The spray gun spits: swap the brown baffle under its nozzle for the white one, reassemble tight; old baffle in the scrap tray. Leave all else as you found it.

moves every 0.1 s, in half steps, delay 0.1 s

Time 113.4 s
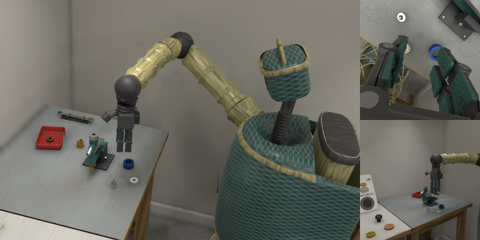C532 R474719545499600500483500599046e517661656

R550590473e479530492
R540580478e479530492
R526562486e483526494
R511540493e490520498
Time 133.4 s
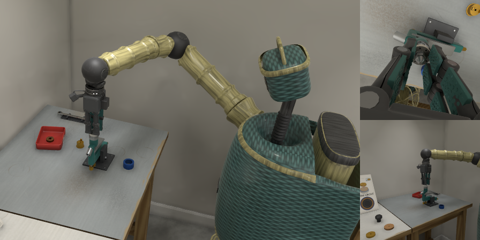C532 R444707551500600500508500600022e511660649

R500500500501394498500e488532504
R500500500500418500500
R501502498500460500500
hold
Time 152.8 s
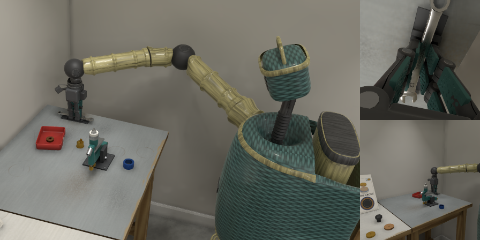C532 R408752636500600500519500598013e522681670

R501446496
R503428480502502501500e503472492
R509428458503504499500
R513432435501506498500
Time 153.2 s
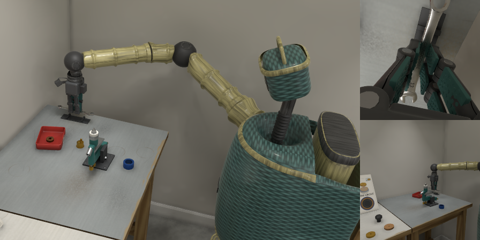C532 R408741633499600500520500598013e522677669

R517436417500508500500
R520440405500510500500e490466475
R520444403500512500500e488470474
R520448403498512499500e486466469
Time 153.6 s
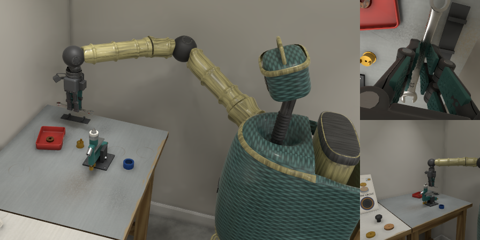C532 R411727615499600500526500596013e521668665

R520446403498510499500e485462465
R520446403500510500500e484464462
R520446403500510500500e483464460
R520448405501510498500e482464457
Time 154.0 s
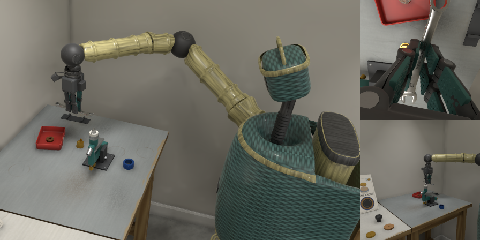C532 R415716595499600500534500594013e518661658

R520446405500510500500e482462455
R520450403500512500500e484462451
R520454403498510499500e484464450
R517466412498508499500e485472454
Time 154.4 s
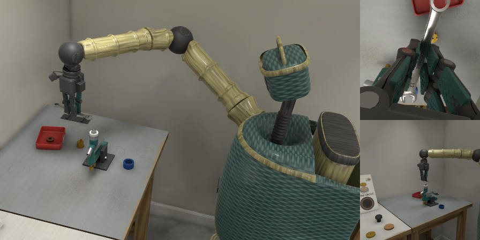C532 R419705574500600501542500591013e515652648

R514480426e484482462
R510498455500502500500
R504510482
R501514496
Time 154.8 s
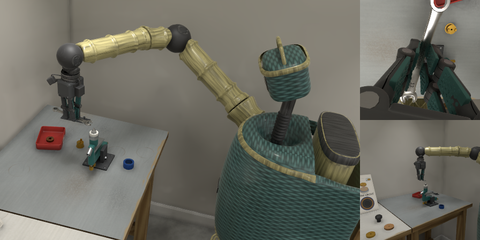C532 R422702561500600501544500590013e511648640

R500510500
hold
hold
hold
hold
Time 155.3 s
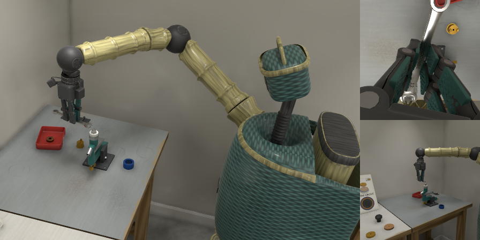C532 R422704561500600500544500590013e511649640

R501512498
R501524496
R506524496
R510514495
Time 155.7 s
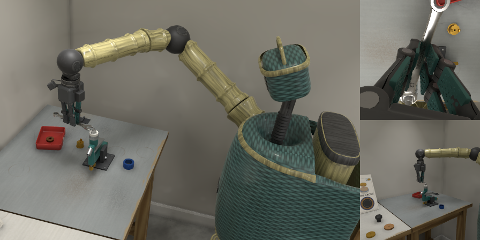C532 R422707560500600500544500590013e511649640

R515504495
R517500495
R514500497e504504508
R517500495
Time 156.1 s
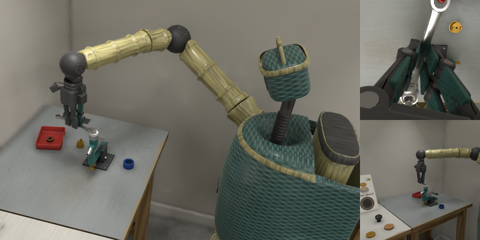C532 R424709560499600500545500589013e512649641

R517498495
R515498495
hold
hold
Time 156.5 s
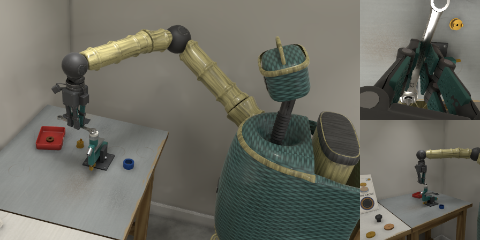C532 R426709559500600500544500590013e512649642

hold
R508498507498514499500
R512498515500528500500
R515498518500534500500
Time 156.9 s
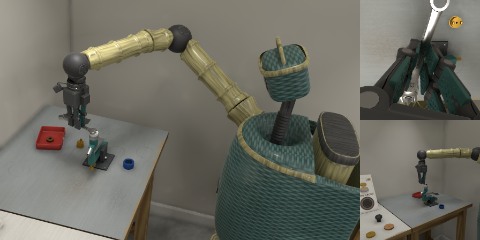C532 R427709560499600500550501587013e513649643

R517498517501534498500e514492514
R517498517501536498500e514494514
R520498516501536498500
R521498514501536498500
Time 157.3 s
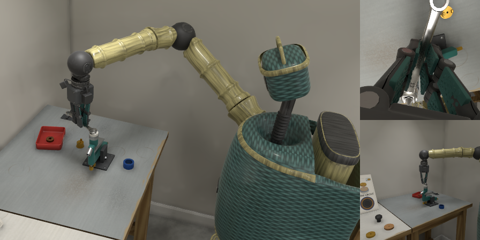C532 R429709564499600500570501572013e516647646

R521498514501534498500
R521498512499534497500
R524498511499536497500e517490511
R524498511501536498500e517490511
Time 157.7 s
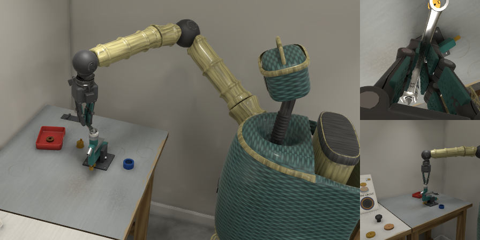C532 R433709567499600500585501553013e521644648

R524498509501536498500e516488508
R527498508501536498500e518486509
R526498505499536497500
R518498502499524496500
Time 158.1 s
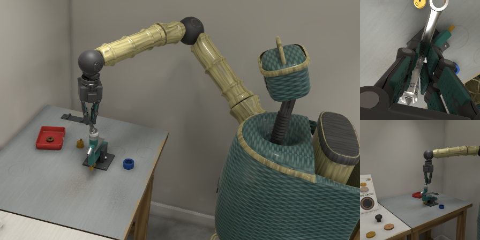C532 R437709569498600500595501530013e525642650

hold
hold
R501498496500496500500
R497498497500490500500
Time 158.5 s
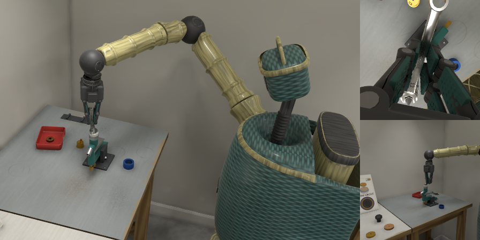C532 R438709570500600500597500525013e526641651

R492498505
R486496514498494499500
R486480521498498499500
R486468521
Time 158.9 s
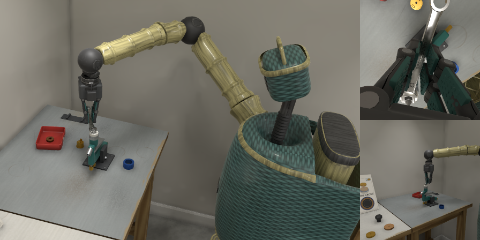C532 R436708572500600500595500530013e525641651

R485472529502498501500e504504508
R480488544502492501500
R469518568500478500500
R461540584500462500500
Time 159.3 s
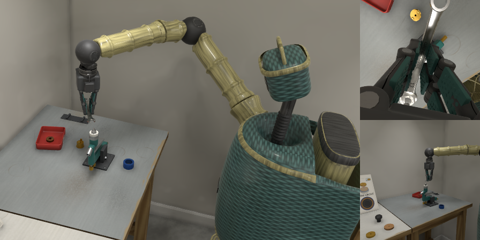C532 R432704580500600500594500534013e526642653

R458552587500454500500e497554537
R458554587500452500500e495558537
R460558588500452500500e497554533
R460558586500450500500e498550529
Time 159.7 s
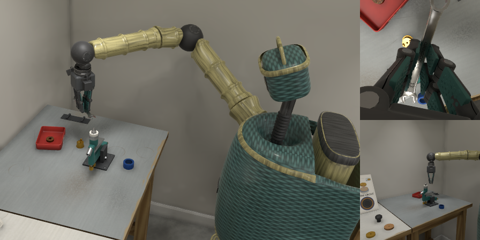C532 R424715599501600500577500563013e526653660

R460556586499450502500e497550526
R460556586501452503500e496546522
R460556586502452501500e493550519
R461558584502452501500e494550517
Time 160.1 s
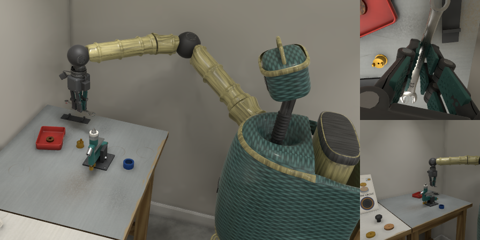C532 R416728618500600500550500587013e525664666

R462564580499454502500
R466568571499460502500
R477566545502476501500
R489560519
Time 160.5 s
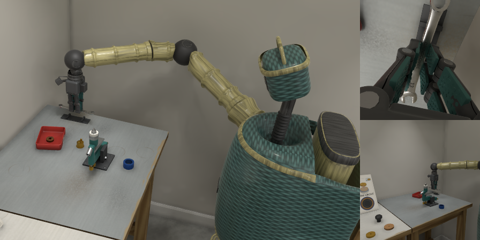C532 R408742635500600499521501598013e523674669

R497544503
R501526498499500502500e498518506
R501514498
R502510501
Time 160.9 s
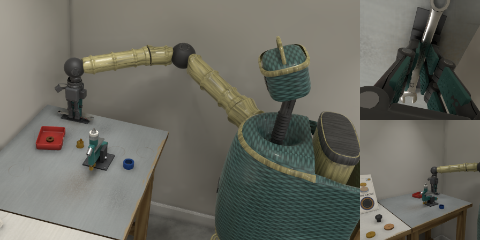C532 R408751636500600500519500598013e522679669

R501502498
hold
hold
hold
R500500500501500498513
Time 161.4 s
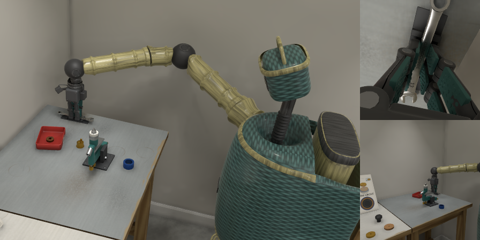C532 R408752636499600500519500598013e522679670

hold
hold
hold
R501484498
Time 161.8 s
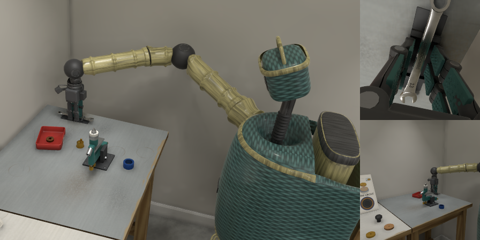C532 R408752636500600500519500598026e522679669

R501460498
R503444492
R506444483
R512454462e504482495
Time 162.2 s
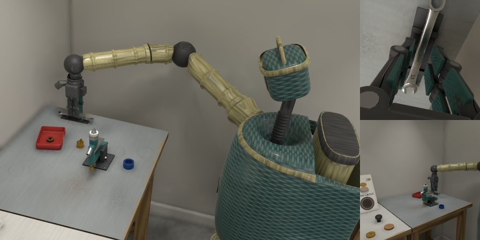C532 R408745636500600500519500598026e522676669

R523468432e502484494
R531480409500500500518e499482491
R534488402e496480488
R534494400e491482484
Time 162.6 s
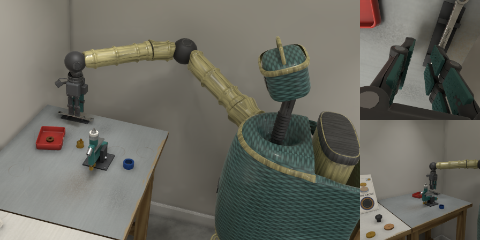C532 R412738623500600500519500598027e523672667

R533498403e489484483
R533500403e486486480
R534504402500502500500e483486477
R529512413e482492479
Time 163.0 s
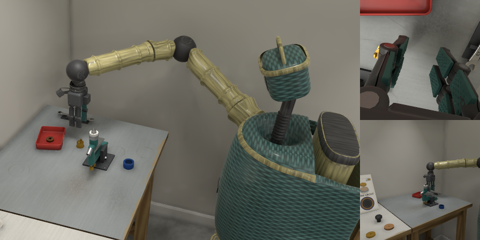C532 R419737602500600500520500598044e520668664

R522520434
R514524461
R506520483
R502514494498500499500
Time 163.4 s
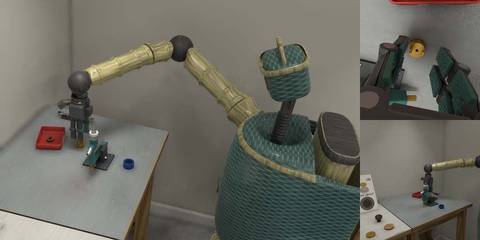C532 R423741587500600501520499598044e517667660

R500510500
R500506500
R500502500
hold
